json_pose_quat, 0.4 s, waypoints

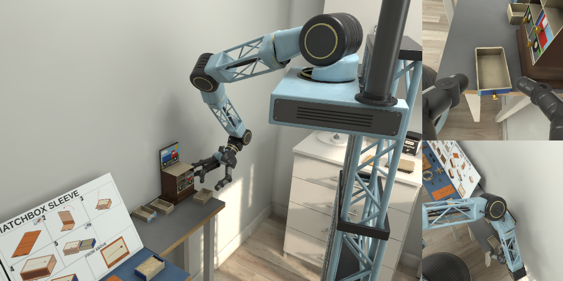R 500 -265 840, 28 76 -59, 95 -31 6, 63, tips 0 -44 176, 30 125 157, 0 42 178, -30 121 160. Camera 35 1046 1653, 31 -86 -40, -94 -34 1
{"arm": {"position": [0.500, -0.265, 0.840], "rotation": [0.247, -0.712, -0.535, -0.382], "gripper": 0.063, "thumb": [0.000, -0.044, 0.176], "index": [0.030, 0.125, 0.157], "middle": [0.000, 0.042, 0.178], "ring": [-0.030, 0.121, 0.160]}}

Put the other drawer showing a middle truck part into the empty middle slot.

{"arm": {"position": [0.512, -0.259, 0.816], "rotation": [0.244, -0.714, -0.535, -0.381], "index": [0.030, 0.124, 0.157], "middle": [0.000, 0.041, 0.178], "ring": [-0.030, 0.125, 0.157]}}
